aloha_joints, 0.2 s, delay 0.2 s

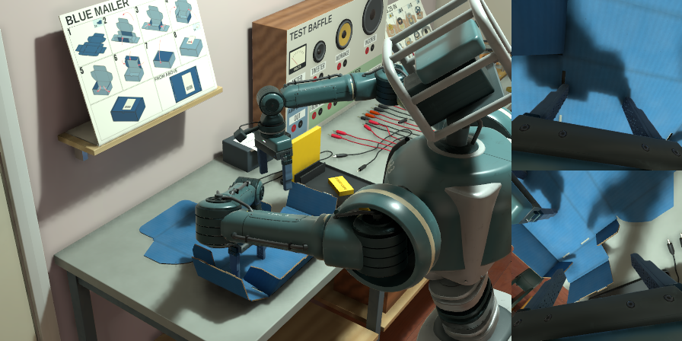R joints 94 26 -100 72 101 -87 -23, 537 -146 953, -9 1 -100, 92 -38 -9, 108. L joints 82 15 -107 80 86 -70 67, 479 40 815, 0 0 -100, 0 -100 0, 90. Torso joints 397. Base. Camera -376 1104 1858, 53 -68 -50, -79 -61 -1
[1.431, 0.260, -1.863, 1.388, 1.493, -1.227, 1.164, 0.81, 1.645, 0.459, -1.744, 1.265, 1.755, -1.515, -0.394, 0.98, 0.397, 0.000, 0.000, 0.000]

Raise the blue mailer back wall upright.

[1.403, 0.244, -1.879, 1.352, 1.480, -1.207, 1.156, 0.82, 1.600, 0.304, -1.750, 0.968, 1.780, -1.568, -0.916, 0.98, 0.397, 0.000, 0.000, 0.000]
